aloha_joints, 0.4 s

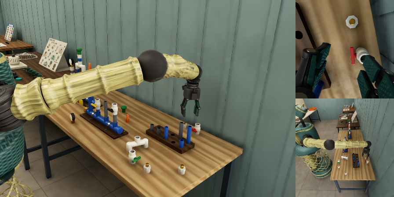R joints 112 41 45 64 -60 -73 -34, 918 -476 136, -1 1 -100, 72 -69 -1, 61. Torso joints 537. Base. Camera -258 -1084 720, 74 57 -36, 62 -78 3
[1.959, 0.713, 0.791, 1.121, -1.055, -1.268, -0.602, 0.54, 0.537, 0.000, 0.000, 0.000]

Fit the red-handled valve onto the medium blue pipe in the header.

[1.859, 0.668, 0.806, 0.928, -1.020, -1.267, -0.702, 0.54, 0.537, 0.000, 0.000, 0.000]
